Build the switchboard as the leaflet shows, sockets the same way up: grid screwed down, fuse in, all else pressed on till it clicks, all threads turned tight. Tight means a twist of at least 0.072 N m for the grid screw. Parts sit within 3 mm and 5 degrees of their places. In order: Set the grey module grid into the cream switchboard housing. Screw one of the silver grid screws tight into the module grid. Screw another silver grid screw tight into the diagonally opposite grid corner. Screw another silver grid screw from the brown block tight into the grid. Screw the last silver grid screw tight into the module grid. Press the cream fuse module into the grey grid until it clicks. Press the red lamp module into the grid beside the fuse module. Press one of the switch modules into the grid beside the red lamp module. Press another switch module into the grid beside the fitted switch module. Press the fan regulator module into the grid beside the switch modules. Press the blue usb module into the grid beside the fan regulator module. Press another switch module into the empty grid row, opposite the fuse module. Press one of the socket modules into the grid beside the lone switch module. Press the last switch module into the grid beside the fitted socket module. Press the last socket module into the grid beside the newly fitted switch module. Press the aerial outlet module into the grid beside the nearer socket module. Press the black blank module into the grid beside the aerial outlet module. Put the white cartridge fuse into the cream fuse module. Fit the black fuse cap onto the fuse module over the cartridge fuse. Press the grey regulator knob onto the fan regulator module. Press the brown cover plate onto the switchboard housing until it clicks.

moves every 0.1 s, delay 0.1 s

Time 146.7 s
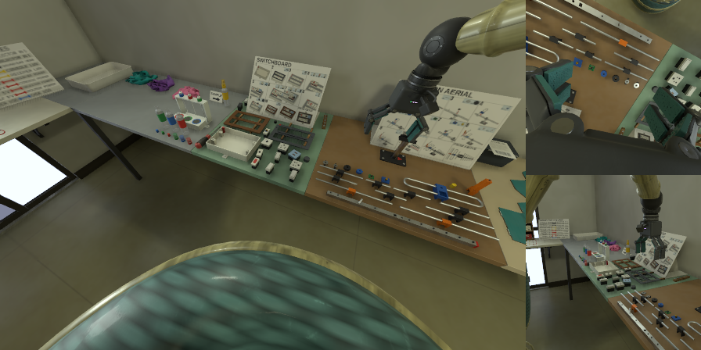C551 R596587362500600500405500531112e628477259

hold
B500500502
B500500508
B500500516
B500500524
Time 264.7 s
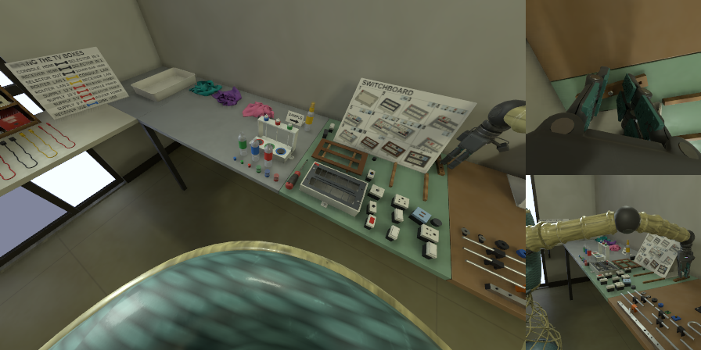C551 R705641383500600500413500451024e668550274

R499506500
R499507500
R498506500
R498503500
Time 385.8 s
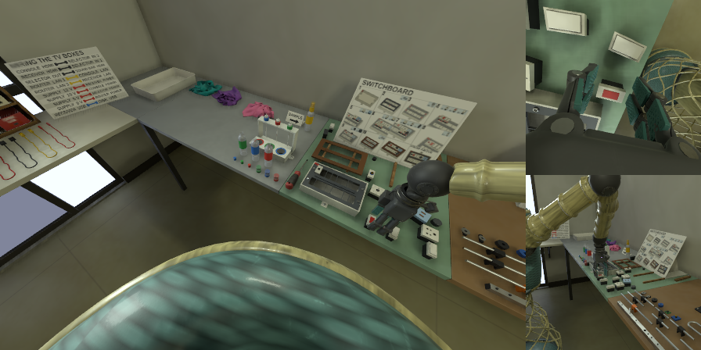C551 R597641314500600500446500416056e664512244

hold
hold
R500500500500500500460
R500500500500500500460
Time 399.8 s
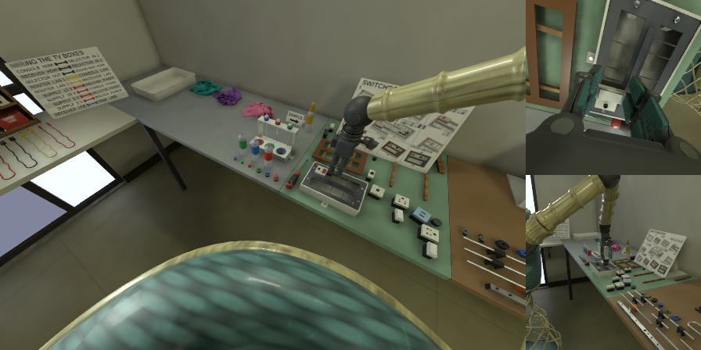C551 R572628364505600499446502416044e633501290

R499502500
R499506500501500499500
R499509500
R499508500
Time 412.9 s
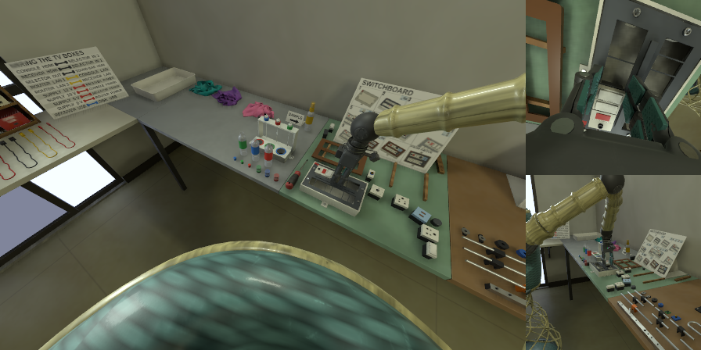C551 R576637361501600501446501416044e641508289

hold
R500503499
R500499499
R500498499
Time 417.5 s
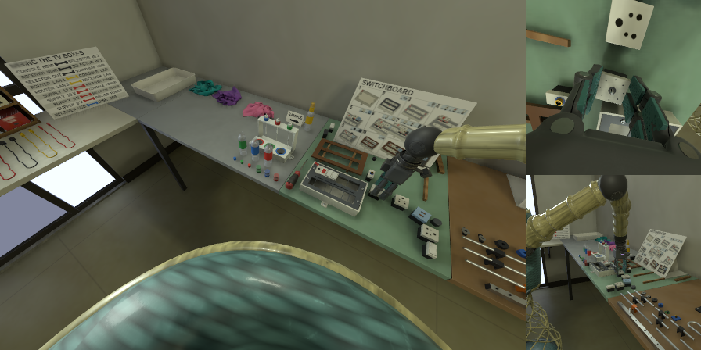C551 R613641346500600500440500420044e661515259

R500500500500500500490
hold
R500496500
R499491500
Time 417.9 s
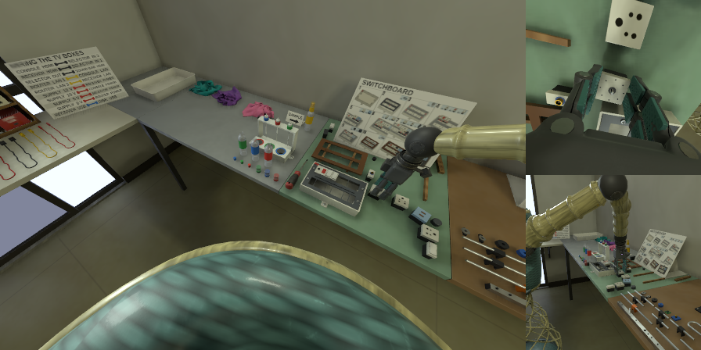C551 R613641346500600500440500420044e661515259

R497482500e500496493
R493472502e498491491
R483468506500499499500e492485499
R469472510500498499500e483481514
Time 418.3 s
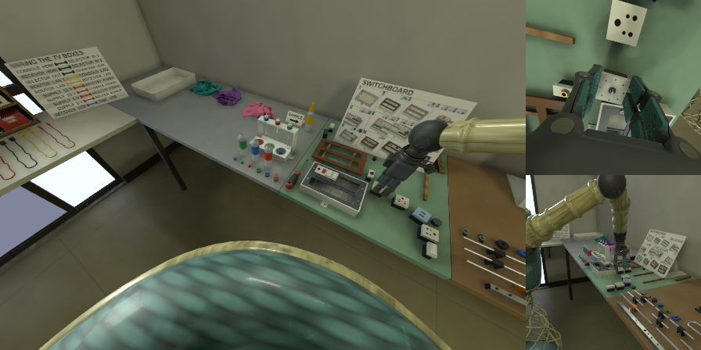C551 R611631347500600500440500420044e659511257

R457481515500497499500e477481527
R450489518500496498500e473483536
R452494516e472486537
R459496513500498499500e476490531
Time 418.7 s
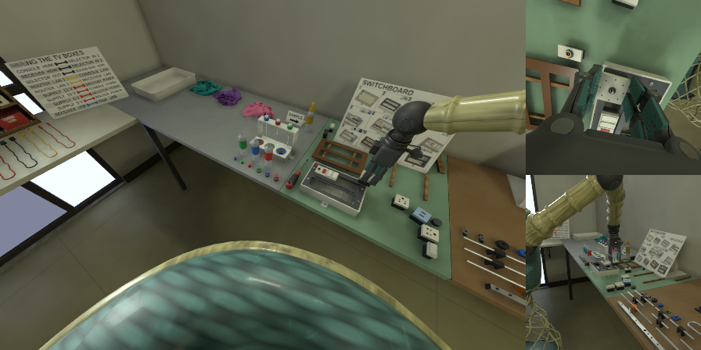C551 R593624354503600500444502417044e648503271

R470499510501498500500
R481506507501498500500
R491510503
R497511501
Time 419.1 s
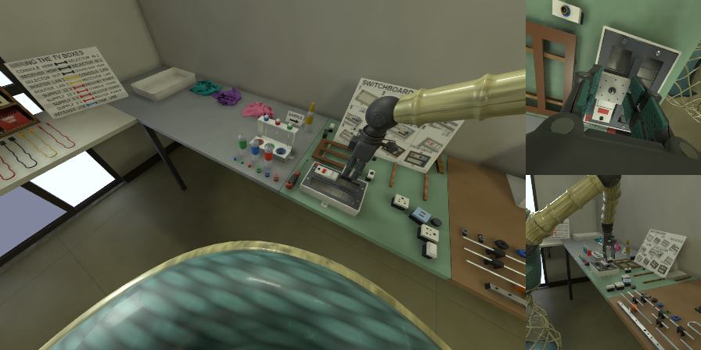C551 R581625358504600501446503416044e642502279

R500508500500500501500
hold
hold
hold
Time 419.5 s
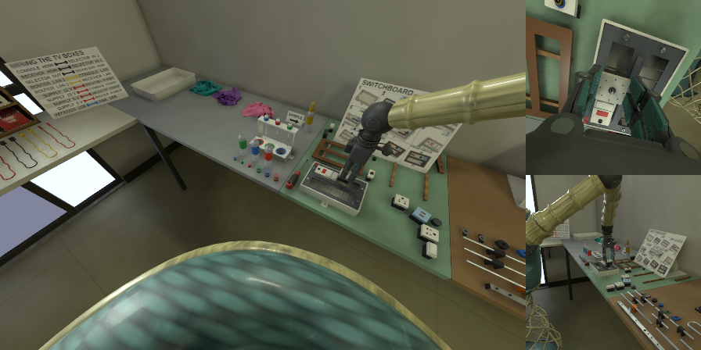C551 R581628358503600501446502416044e642503280

R500504500
R500508500500500501500
R500509500
R500507500
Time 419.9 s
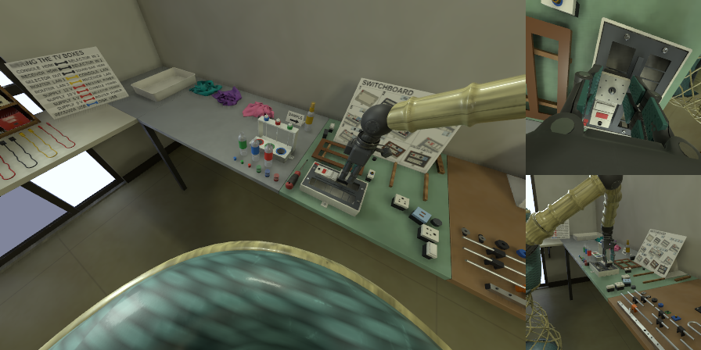C551 R581631358502600500446502416044e643504281

R499504500
R499502500
R498501500
R498501499
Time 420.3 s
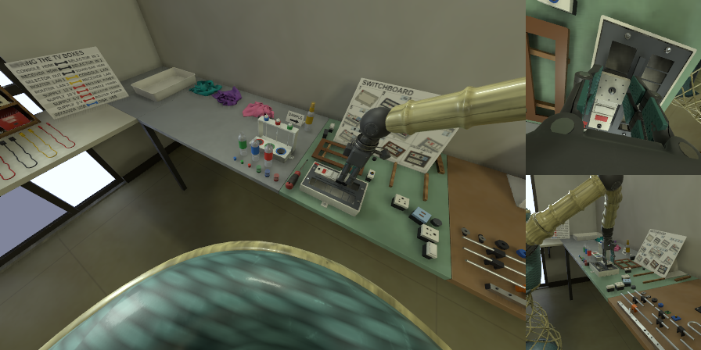C551 R581632358502600501446502416044e642505282

R498501500
R499501500
R500502500500500501500
R501503500500500502500
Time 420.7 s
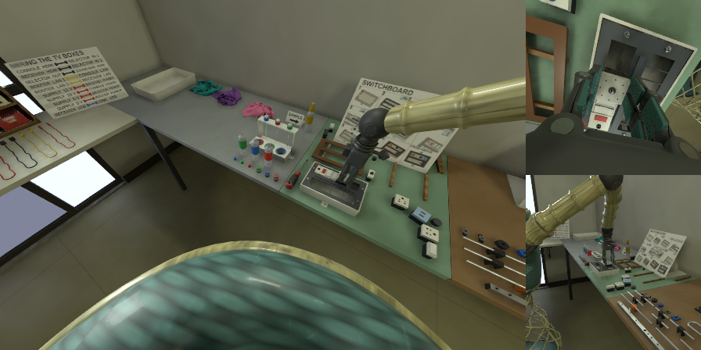C551 R581633357502600501446502416044e642505282

R501501500500500502500
hold
hold
R499500500
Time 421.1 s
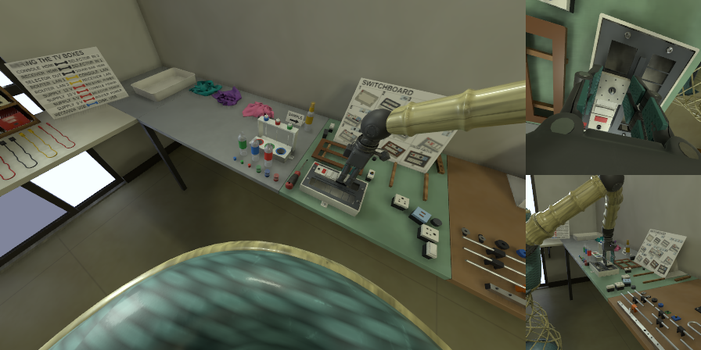C551 R581633358500600501446501416044e644506282

hold
hold
R500504500500500501500e504506501
R501508500e505509502
R501510500500500501500
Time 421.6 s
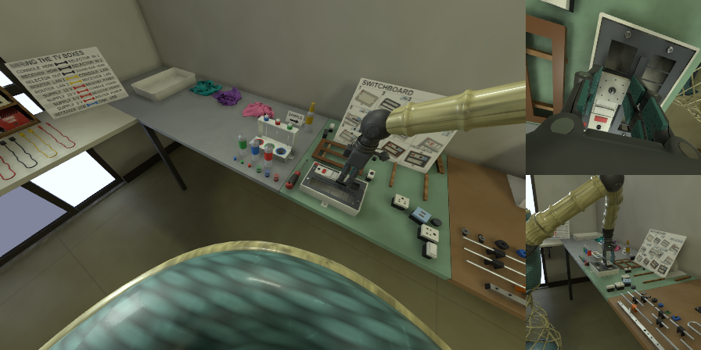C551 R581635358500600501446500416044e645508282

R500509500
R499508500
R499508500
R500510500
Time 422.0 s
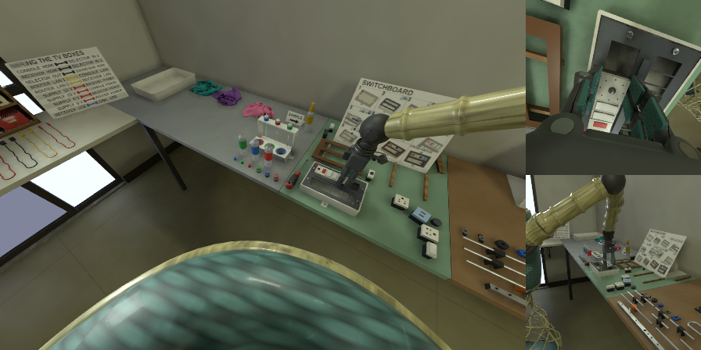C551 R581637358499600501446500416044e645509284

R500510500
hold
hold
R500504500
R500499500
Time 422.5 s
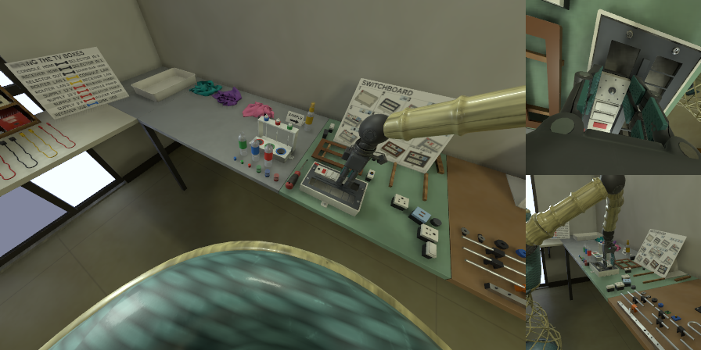C551 R581637358499600500446500416044e644509284

R500498500
hold
hold
R500498500500500500512
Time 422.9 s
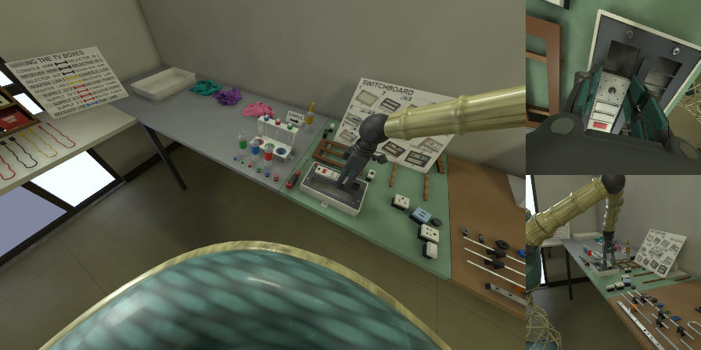C551 R581637358499600500446500416044e644508283

hold
hold
hold
hold
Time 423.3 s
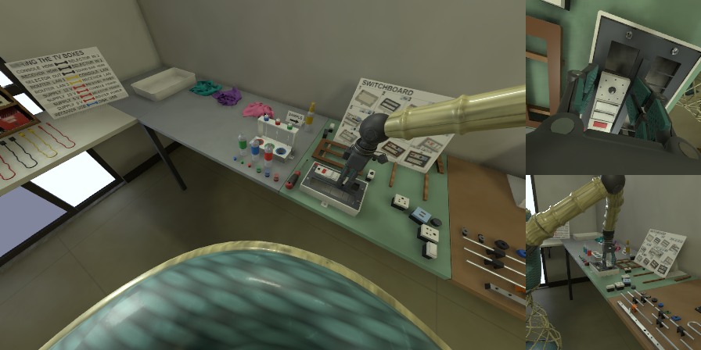C551 R581637358499600500446500416056e644508283

hold
R499496500
R500491499
R505489496500501500500e505498490
R514491491499502498500e508498485
